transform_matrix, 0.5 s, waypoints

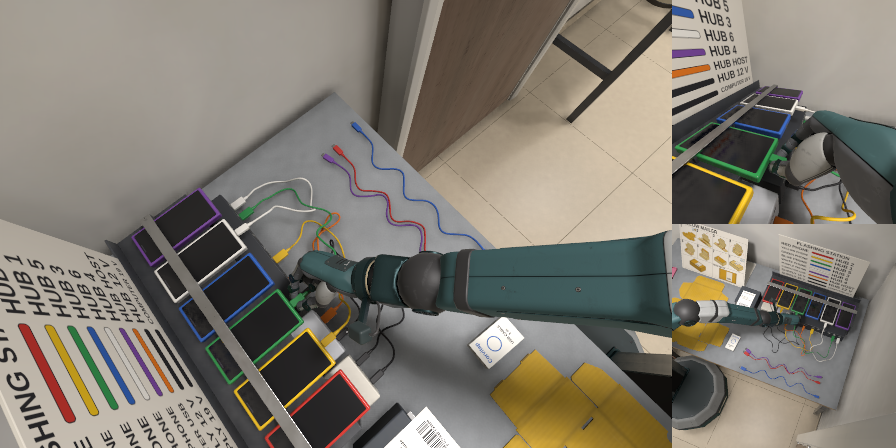R 644 531 126, 1 64 -77, 100 -1 0, 0, tips 17 38 124, 16 59 125, 7 45 62. Base. Camera 539 502 719, 27 -16 -95, -64 -77 -5
matrix: 0.014 1.000 0.006 0.644 0.768 -0.015 0.641 0.531 0.641 -0.004 -0.768 0.126; gripper: 0.000; thumb: 0.017 0.038 0.124; index: 0.016 0.059 0.125; middle: 0.007 0.045 0.062
base: 0.000 0.000 0.000

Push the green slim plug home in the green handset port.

matrix: 0.012 1.000 0.003 0.645 0.767 -0.012 0.642 0.532 0.642 -0.005 -0.767 0.125; gripper: 0.004; thumb: 0.017 0.035 0.124; index: 0.016 0.063 0.126
